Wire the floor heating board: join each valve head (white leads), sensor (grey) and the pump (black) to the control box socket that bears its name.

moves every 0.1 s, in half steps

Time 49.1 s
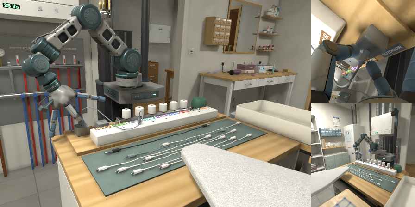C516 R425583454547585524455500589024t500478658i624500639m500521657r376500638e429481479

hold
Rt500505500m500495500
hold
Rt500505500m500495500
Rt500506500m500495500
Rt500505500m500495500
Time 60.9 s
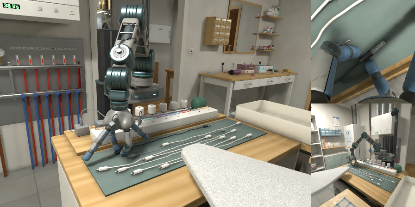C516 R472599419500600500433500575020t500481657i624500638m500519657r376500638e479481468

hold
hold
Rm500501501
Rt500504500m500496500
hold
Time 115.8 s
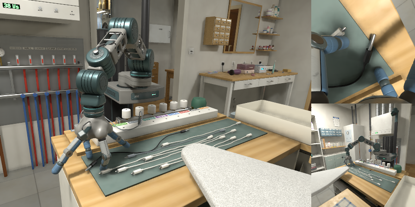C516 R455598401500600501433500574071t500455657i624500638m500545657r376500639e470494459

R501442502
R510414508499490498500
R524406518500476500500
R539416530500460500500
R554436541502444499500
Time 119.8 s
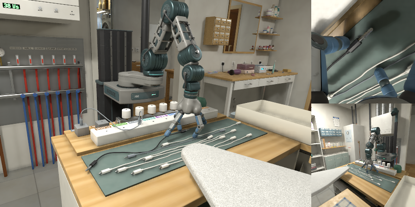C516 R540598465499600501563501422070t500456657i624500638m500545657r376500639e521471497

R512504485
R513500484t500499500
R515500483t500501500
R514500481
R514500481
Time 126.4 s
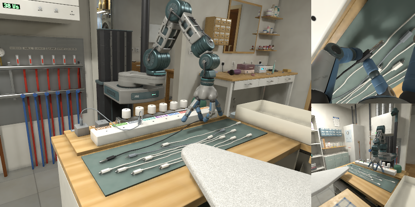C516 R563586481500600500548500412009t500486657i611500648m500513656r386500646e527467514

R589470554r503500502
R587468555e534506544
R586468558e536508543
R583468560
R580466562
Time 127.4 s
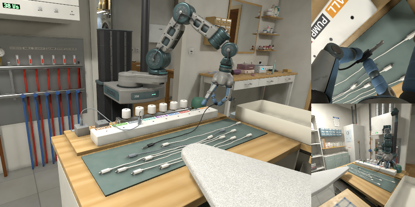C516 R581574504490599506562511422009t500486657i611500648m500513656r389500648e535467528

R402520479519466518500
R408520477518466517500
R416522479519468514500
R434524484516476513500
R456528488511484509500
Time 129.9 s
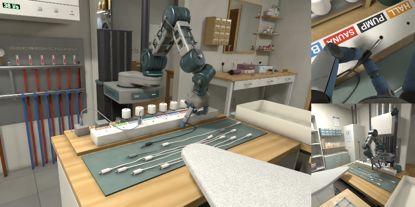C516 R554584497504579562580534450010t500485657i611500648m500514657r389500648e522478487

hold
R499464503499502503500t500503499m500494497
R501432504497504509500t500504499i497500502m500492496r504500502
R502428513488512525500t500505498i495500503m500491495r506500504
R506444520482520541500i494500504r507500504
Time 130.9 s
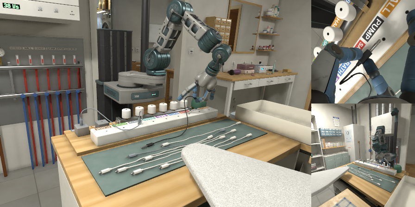C516 R556569505472587540530547417009t500486657i599500655m500513656r401500655e528468512

R509500525463528546500
R509502525462528544500
R509506525459528544500
R508510523457528540500
R508516523456526539500
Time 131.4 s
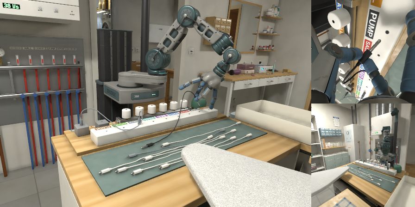C516 R557570510447582521491519402009t500486657i598500656m500513656r402500655e541472523

R506526520463520532500
R506536516471514522500
R501528509483506511500
hold
hold
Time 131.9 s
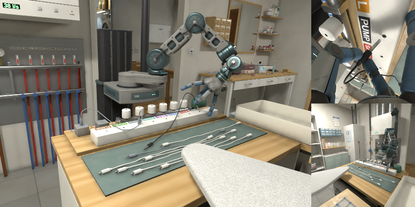C516 R558575513437577512481500402009t500486657i598500656m500513656r402500655e551478528

hold
hold
R506504498t500507497i499500500m500490495
R509508496
R509512496
R506512498m500489494
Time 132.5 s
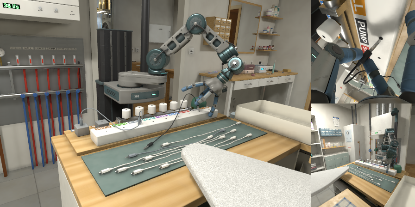C516 R559577512437577512481500402008t500486657i597500656m500513656r402500655e552480528

R504508499
hold
R506498498499500496500
R509496496498500489500
R511496495498500487500
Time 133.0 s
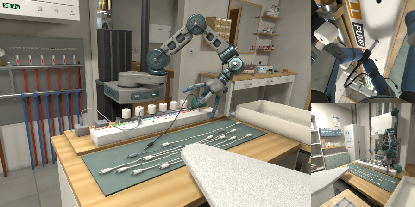C516 R561578512440579511481500402008t500486657i597500656m500513656r402500655e552480528

R512496497498500487500
R514498496497500488500
R512498497497500488500
hold
hold
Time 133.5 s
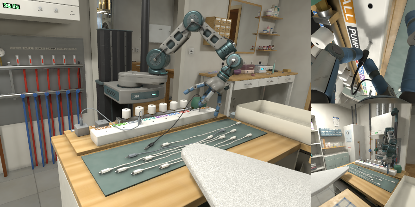C516 R564577511448585510481500402008t500486657i597500656m500513656r402500655e549476529

R502500499
hold
hold
hold
hold
Rt500513493i503500499m500481489r497500499
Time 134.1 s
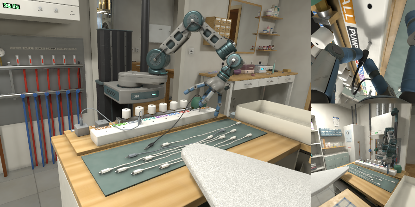C516 R564577511448585510481500402008t500486657i597500656m500513656r402500655e549476529

R500500500t500521487i504500498m500470479
R498506501t500523485i502500499m500467475r499500500
R498510501i499500500m500467475r502500501
R498512501i498500501
R500514500i498500501
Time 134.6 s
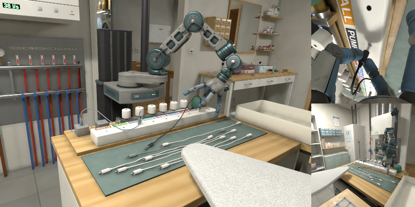C516 R564579511448585510481500402006t500487656i599500655m500512656r401500655e549477528

R500516500r502500500
R500518500
R499516498
R499518498
R500520500
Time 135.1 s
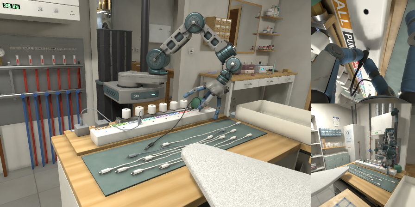C516 R564582511448585510481500402006t500487656i598500655m500512656r403500655e551478528

R500522500
hold
hold
R500502500
R502498499
R502498499
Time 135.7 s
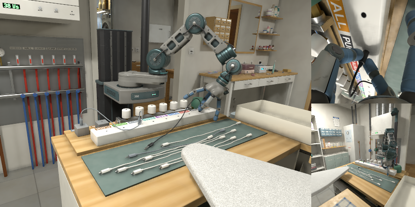C516 R564584511448585510481500402006t500487656i598500655m500512656r403500655e551479528

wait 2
Rt500511494m500482489
Rt500501500m500501500
Rt500498500m500502500
Rt500497500m500503500
Rt500498499
Ri502500499r498500499
Rt500498500i511500494m500502500r489500495
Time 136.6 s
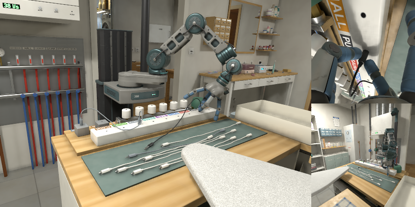C516 R564583511448585510481500402014t500484656i599500655m500516656r402500655e551479528

Rt500498501i515500491m500502501r483500490
R499478498t500498501i515500491m500503501r481500488
R496440498499502498500t500498501i512500492r484500489
R492416491495506489500i510500493r489500492
R482414483489512476500i509500493r494500495
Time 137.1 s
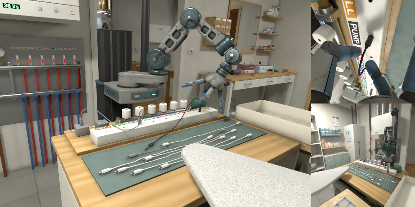C516 R563571509454588509478498402020t500481657i619500642m500519657r378500640e545473529

R471428471485520467500
R464450464483526461500r499500499e388448534
R460468457482532459500i502500498r499500499
R454478452483536461500i501500499
R446484440488544467500
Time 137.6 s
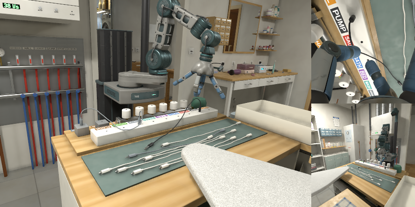C516 R554561498489599502451496413020t500481657i624500638m500519657r376500638e516460538

R441492429492552474500
R436498422493556483500
R435500420497558492500
R434504419499560498500
R433508417500560500500
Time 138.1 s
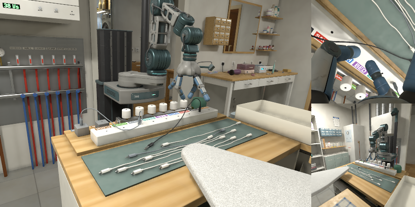C516 R537561478500600500413500450020t500481657i624500638m500519657r376500638e507459534

R433512420500560500500
R433514420498560501500
R434516419498560501500
R434520419500558500500
R434524419500558500500
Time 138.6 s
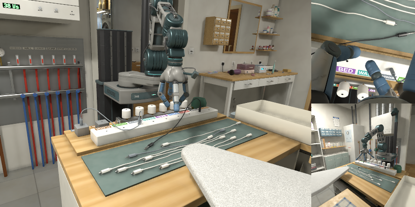C516 R519565456500600501400500503020t500481657i624500638m500519657r376500638e506461517

R435528420498558501500
R438536424498556501500
R440548427498554501500
R449566438498546501500
R463584455498534501500
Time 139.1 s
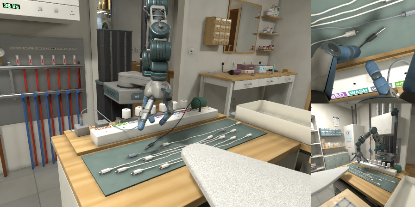C516 R504578438500600501413499549020t500481657i624500638m500519657r376500638e501467496

R478588474497520499500
R491580489497508499500
R499554498
R504524502
hold
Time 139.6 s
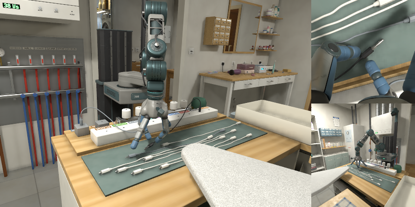C516 R502593436500600500416500554020t500481657i624500638m500519657r376500638e500475484

R501500502
hold
R498502501
R492512506
R487524509
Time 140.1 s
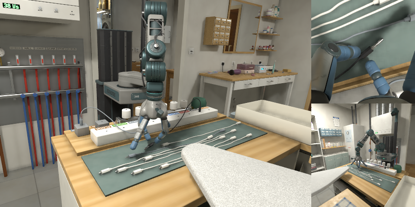C516 R501595436500600500416500554020t500481657i624500638m500519657r376500638e499475484

R489528505
R497524502
R500514500
hold
R500502500500502500500
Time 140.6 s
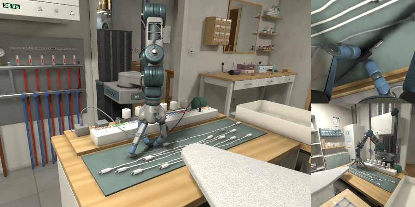C516 R500599437500600500416500554020t500481657i624500638m500519657r376500638e499477481

hold
hold
Rt500504500m500496500
hold
R498502501t500505500m500496500
Rt500502499m500498499
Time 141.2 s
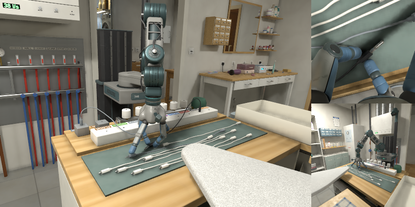C516 R500598437500600500416500554014t500483658i624500638m500516657r376500638e499477481

Rt500504498i496500503m500496498r502500502
Ri494500505m500496498r504500504
Ri493500506r505500504
Ri494500505r504500504
Ri494500505r504500503
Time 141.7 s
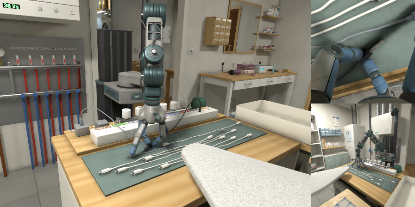C516 R500599437500600500416500555009t500486656i617500644m500513656r381500643e499477481

Rr505500504
Rr503500502
Ri500500499r503500502
Ri501500499r503500502
Ri499500500r503500502
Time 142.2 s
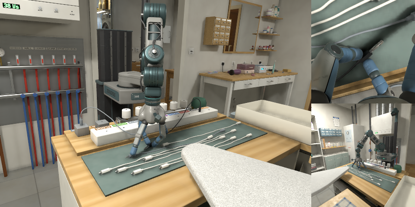C516 R500599437500600500416500555009t500486656i614500646m500513656r386500646e499477481

R500496500i498500502
R500488500
R500476500
R500462500i502500498
R500440500i504500496
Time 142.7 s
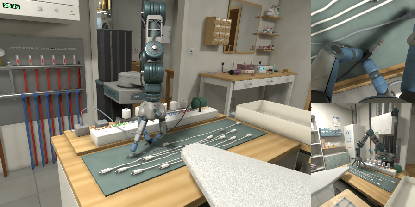C516 R500594437500600500416500555009t500486656i612500648m500513656r388500648e499474484

R501422502503502501500i503500497
R499410510506510501500i498500502
R498408518508522502500
R495424532515538504500
R492446546523550509500i502500499
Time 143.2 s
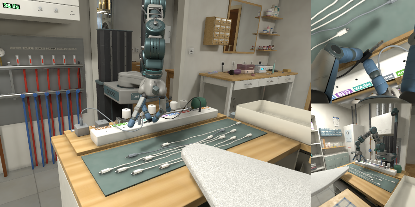C516 R499572441499600505426496567009t500486656i612500648m500513656r388500648e499466497

R492468553525558512500i504500496
R492486556526562514500
R492504556525562517500
R493522550525556519500
R497546538518540517500
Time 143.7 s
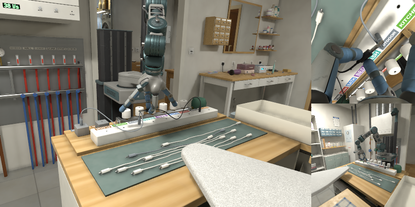C516 R497570456495596529472471591009t500486656i617500645m500513656r388500648e500467497

R497562524509524511500
R498560511503510505500
R499546503501502502500m500499500
R501534502t500501502i508500493m500500502r488500490
R499526503m500500502
